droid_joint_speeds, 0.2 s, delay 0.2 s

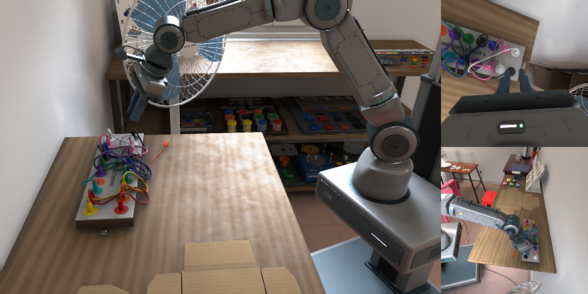R joints 36 30 17 78 -14 48 -18, 655 -292 97, 38 -21 -90, -2 -98 22, 19. Torso joints 303. Camera 869 646 545, -38 -78 -50, -90 43 2

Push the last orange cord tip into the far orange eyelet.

[-0.50, 0.36, -0.15, -0.43, -0.80, 1.23, -1.04, 0.83, 0.000]
